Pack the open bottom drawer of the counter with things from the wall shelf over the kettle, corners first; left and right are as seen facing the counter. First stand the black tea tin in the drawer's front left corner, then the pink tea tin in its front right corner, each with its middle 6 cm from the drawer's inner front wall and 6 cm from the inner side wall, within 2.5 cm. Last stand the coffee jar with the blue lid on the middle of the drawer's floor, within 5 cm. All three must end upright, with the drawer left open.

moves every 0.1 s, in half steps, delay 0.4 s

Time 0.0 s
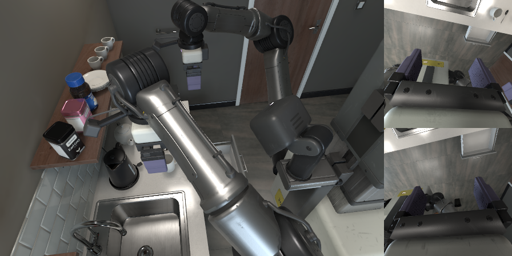C548 R493604396500600500491500600094e561589430 L475595322500600500490500600094e523589270

hold
B500497500
B500489498
B500478497
B500467495
B500457494
B501448492
B501441491
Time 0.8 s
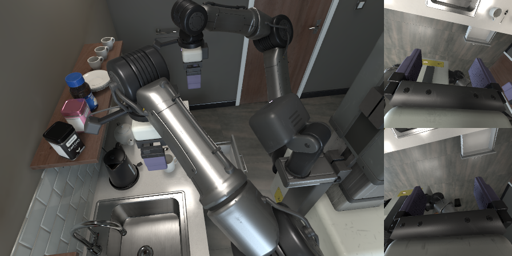C548 R493604399500600500491500600094e561589432 L474595325500600500491500600094e523589271

B501436491
B502433490
B503431490
B503431490
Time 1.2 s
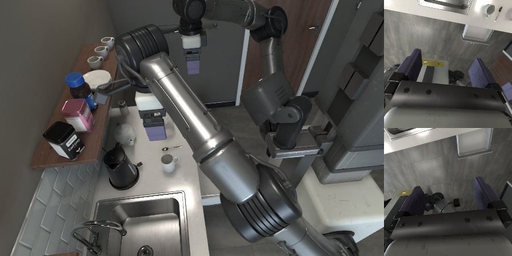C548 R493604420500600500493500600094e561589449 L473595346500600500493500600094e521589289

B503433490
B503438490
B504444491
B504451493
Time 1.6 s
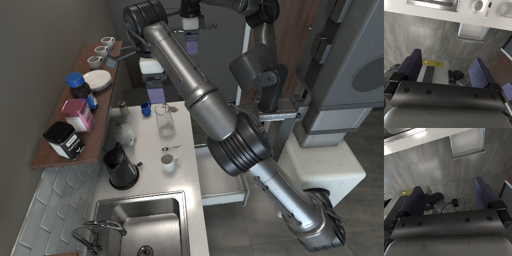C548 R493604451500600500496500600094e562589478 L470595377500600500496500600094e517589319

B503460494
B502470496
B502480497
hold
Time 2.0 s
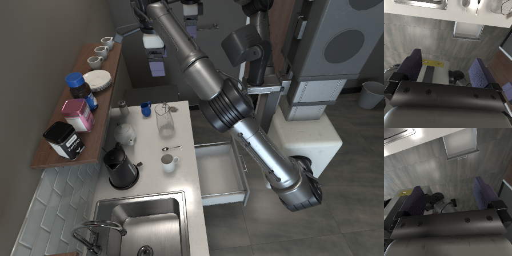C548 R493604476500600500498500600094e563589505 L468595403500600500498500600094e513589347

hold
hold
hold
hold
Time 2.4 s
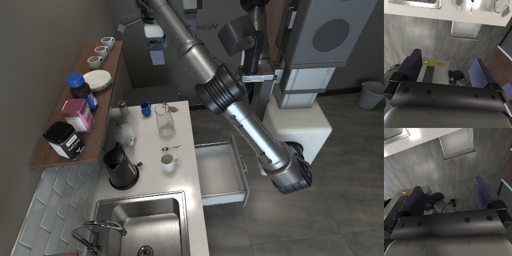C548 R492604491500600500500500600094e563589519 L467595419500600500499500600094e511589362

hold
R496514507500500506496 L485512487500502506496
R491528516500500513500 L467528471502506513500
R489546525500500518500 L450542454503508518500
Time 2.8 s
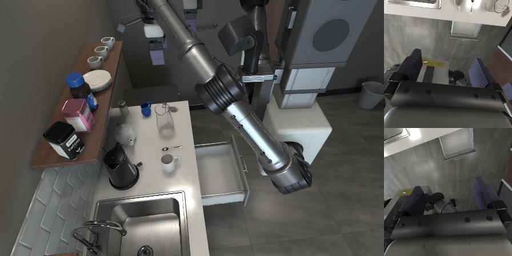C548 R493604491500600500500500600094e563589519 L467595418500600500499500600094e511589362

R485554532499500523500 L438550447505510522500
R484560537499500526500 L432556441505512525500e483508412
R484560537499500526500 L432558441505512525500e485512416
R486560535500500524500 L433556443505512525500e486516422
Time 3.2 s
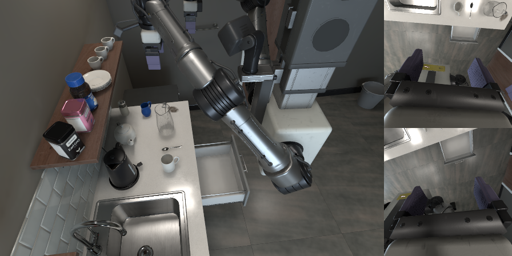C548 R491608493494600500500500600094e564591521 L463599414494600501502499600090e510589357

R484558534500500524500 L432554441505512525500e484522423
R484558534499500526500 L432554441505512525500e486526427
R484558537499500526500 L433556443505512525500e486530430
R484558537499500526500 L432556441505512525500e486534433
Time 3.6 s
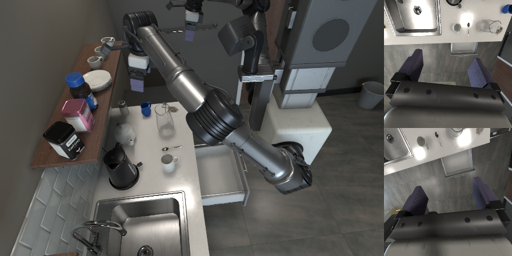C548 R488620501476597500500500600090e568602532 L449611403477597506511497599090e506590340

R485556532500500524500 L435552444506510524500e488534437
R489546525500500518500 L447542454504508520500
R491532519501500514500 L464530469503506515500
R493526518501500511500 L471524475501506511500
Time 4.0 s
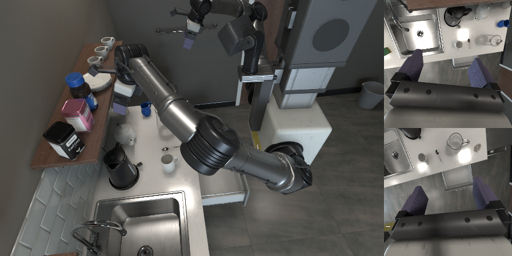C548 R485631507461592500499500600090e571618542 L436621392462592511519496598090e502596324

R493526518499500510500 L470524474502504510500
R493528515501500511500e395670502 L467528471502506513500
R488534516501500514500e394674488 L459532465503506515500
R489544525500502516500e442638479 L455536461504508517500
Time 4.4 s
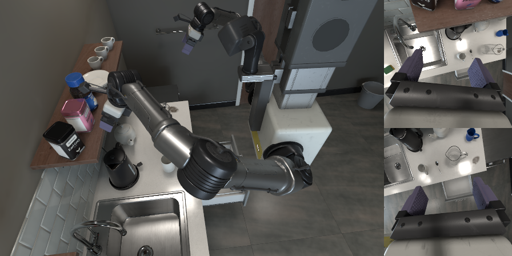C548 R483641513447585500499500600090e569639550 L424631382450585517527496596090e500602314

R490546531500502518500e484608478 L451542455506508518500
R488552535500502521500e511602478 L442548450505510522500
R490552531500500521500e530586481 L445546450503510521500
R493540526501500517500e533560486 L456538459503508518500
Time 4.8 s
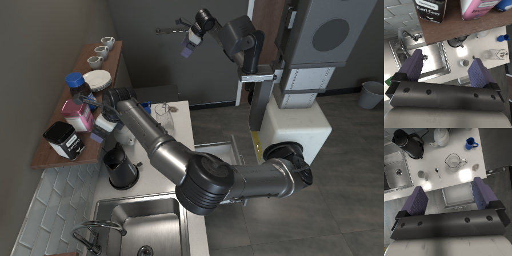C548 R481648517439579499499500600090e552670551 L416637375443579521531497595090e499607308

R496522517499502510500e522532493 L473522477
Re508512497 L487508491500502506500
hold
L500500500500500500500
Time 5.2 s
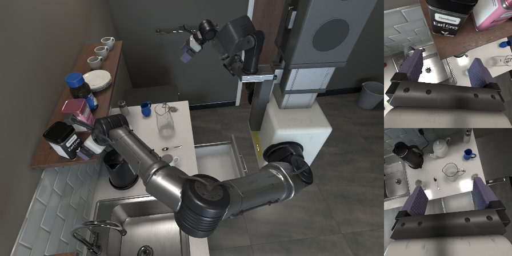C548 R479658523428569499499500600090e553691546 L405646366434570528538499592090e497616300

R500502500
hold
L499500502
L485508508
L470516516
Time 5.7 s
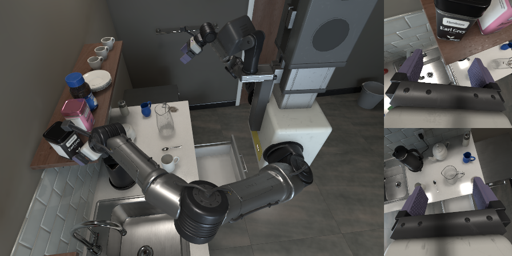C548 R478659525426567500500500600090e555695545 L402648364432567529539500592090e496619298

L455522525
L447524528e464520551
L447520525e466518552
L452510522
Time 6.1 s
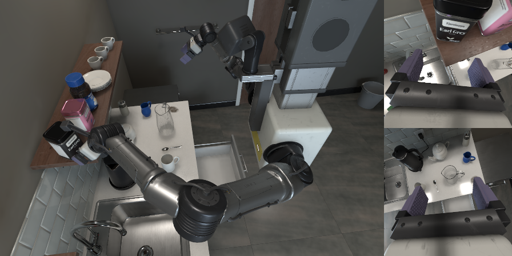C548 R478660525426567500500500600090e555695545 L400649365432567529539500592090e495620299

L460504516
L467504514
L475502510
L483502507
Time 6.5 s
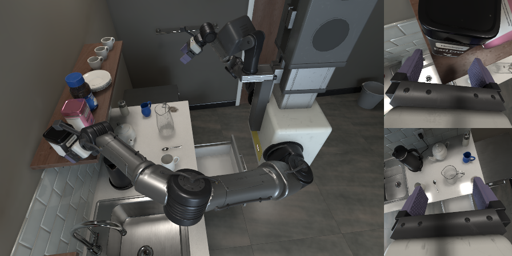C548 R478659525426567500500500600090e555695545 L390653370432567529539500592090e488624308

L492500503
hold
hold
L501500498500500500460
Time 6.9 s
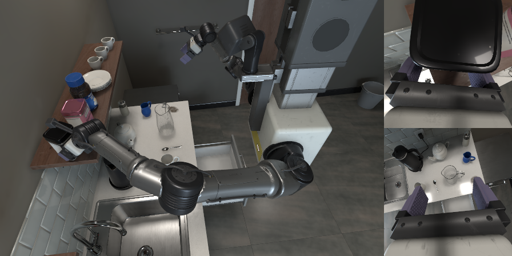C548 R478660525426567500500500600090e555695545 L383654373432567529539500592090e484628316

L500500497500500500460
L498500499500500500460
hold
hold
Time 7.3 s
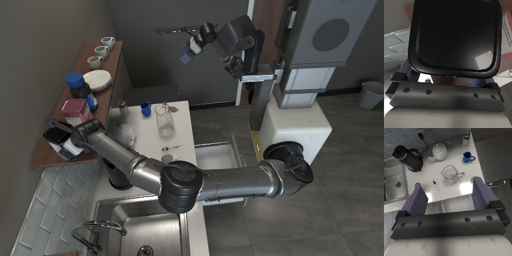C548 R478660525426567500500500600090e555695545 L383654374432567529539500592090e483628317

L502500501500500500460
L502500501500500500460
L500500500500500500490
L500500500500500500490
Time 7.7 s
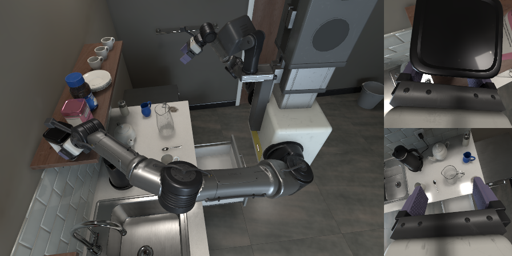C548 R478660525426567500500500600090e555695545 L383654373432567529539500592076e483628317

L500500500500500500490
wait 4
L503486497
L510474495
L527464487
L543466481e531466458
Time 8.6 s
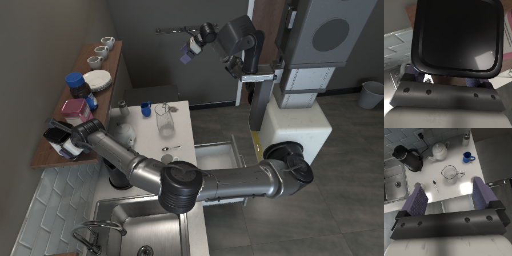C548 R478660525426567500500500600090e555695545 L383654373432567529539500592073e484628317

Re491508495 L534478485e525474468
Re479516490
Re472520486
R495498493 L512498495
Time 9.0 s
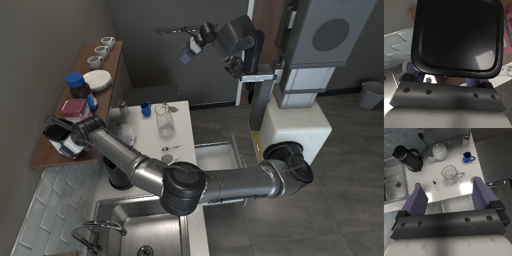C548 R478660525426567500500500600090e555695545 L385650372432567529539500592073e485626315

R485494474500498500500e499474510 L550494479502500501500
R472488452e505444522 L587492467
R459482428e485426524 L607492465500506500500
R453478417502498501500e473412522 L604494474500510500500
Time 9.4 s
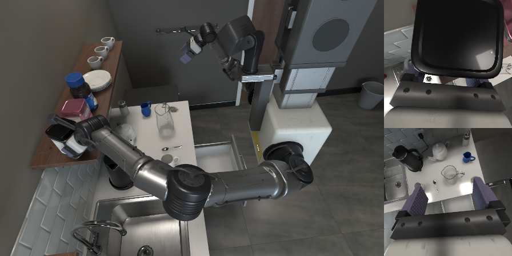C548 R478660525426567500500501600090e552698543 L390647370432567529539500592073e488622311

R456480425e471412515 L591494486500512500500
R464484437e452452498 L580496495501514498500
R464484437497498500500e419492478 L578496501498516499500
R455482424e386510457 L591498505500520500500
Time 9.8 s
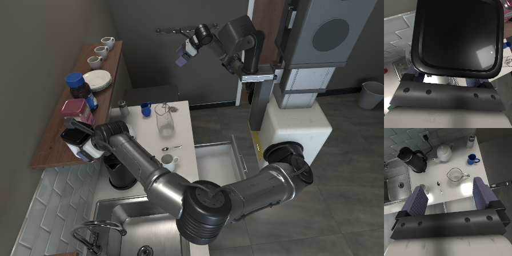C548 R473657515426567499499500600090e550688547 L405646365432567530540500591073e497618297

R448478413500498500500e380496449 L607498510500526500500
R446476406e393468450 L613500513500528500500
R446478406502498501500e409462453 L609500515500528500500
R446480409e415462448 L589500513501524498500
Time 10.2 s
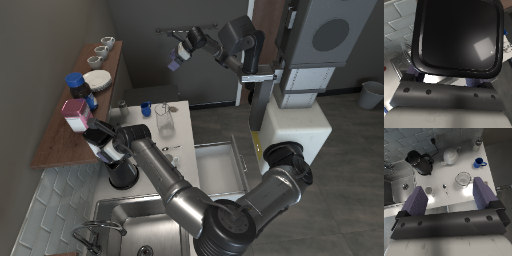C548 R463653499426567499498500600090e540677547 L425645363436567537551500586073e507617285

R446484406499496502500e419466441 L564498508501518498500
R446486406e429466444 L533500505
R446490406e428472433 L511500502500504500500
R446492409e432478428
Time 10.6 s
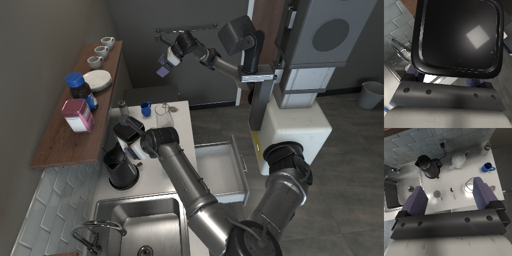C548 R451649480426567498497499600090e517673537 L448645366444566549566500575073e517619275

R446496406500498500500
R446500406
R445500405500498500500
R445502408
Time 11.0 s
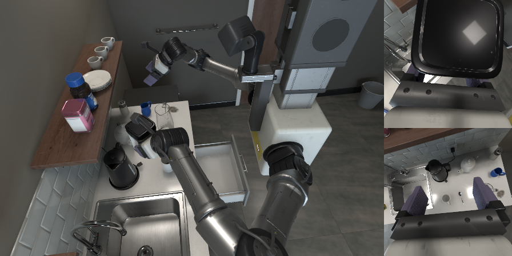C548 R440646461426567497496500600090e500666524 L454645366447567553571500571073e520620272

R445502408
R446504406500498500500
R446504406
R445504408499498502500
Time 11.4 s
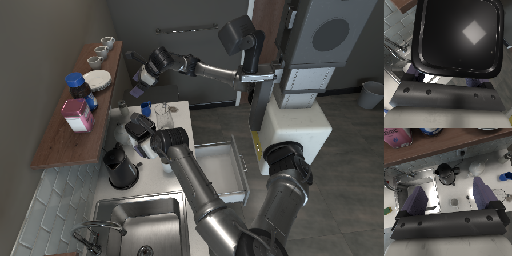C548 R428646441426567497495500600090e487663507 L454645366447567553571500571073e520620272

R448504413499498502500
R458504429
R469502450e492486454
R484502476
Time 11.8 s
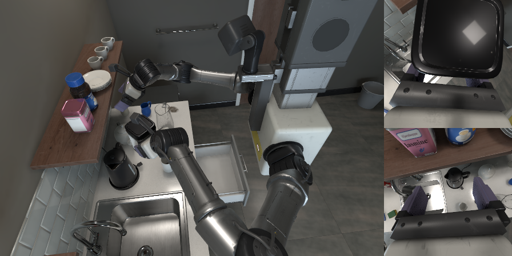C548 R416647421426567496494499600090e478661488 L454645366447567553571500571073e520620272

R495500493
hold
hold
R484508500
